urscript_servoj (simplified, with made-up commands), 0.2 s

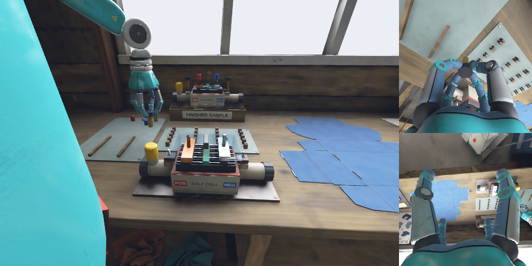R joints 112 17 -52 64 101 -116 -14, 417 29 450, 0 0 -100, 0 100 0, 126, tips 0 -73 123, 72 0 123, 0 72 123, -72 0 123. L joints 27 108 -56 109 -81 57 57, 301 565 112, 0 1 -100, 70 71 0, 22, tips 0 17 123, 17 0 123, 0 -19 123, -18 0 123. Torso joints 482. Base. Head 53 28. Camera 131 72 298, 54 70 -47, 79 -61 0
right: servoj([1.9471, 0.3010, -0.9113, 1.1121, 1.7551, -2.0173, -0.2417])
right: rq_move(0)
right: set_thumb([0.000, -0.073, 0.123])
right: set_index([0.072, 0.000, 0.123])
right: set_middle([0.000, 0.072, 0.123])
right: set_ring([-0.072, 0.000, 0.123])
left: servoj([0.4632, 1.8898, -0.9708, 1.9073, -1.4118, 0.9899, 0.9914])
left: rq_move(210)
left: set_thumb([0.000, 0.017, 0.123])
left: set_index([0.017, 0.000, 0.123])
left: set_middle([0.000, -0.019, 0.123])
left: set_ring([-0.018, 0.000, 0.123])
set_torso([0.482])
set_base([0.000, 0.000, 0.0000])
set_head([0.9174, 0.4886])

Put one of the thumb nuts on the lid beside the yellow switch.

right: servoj([1.9467, 0.3019, -0.9109, 1.1142, 1.7551, -2.0167, -0.2407])
left: servoj([0.4820, 1.9033, -0.9331, 2.1129, -1.5069, 1.0183, 1.5142])
left: rq_move(240)
left: set_thumb([0.000, 0.003, 0.116])
left: set_index([-0.002, 0.000, 0.113])
left: set_middle([0.000, 0.001, 0.113])
left: set_ring([0.002, 0.000, 0.113])
set_base([0.000, 0.000, 0.0004])
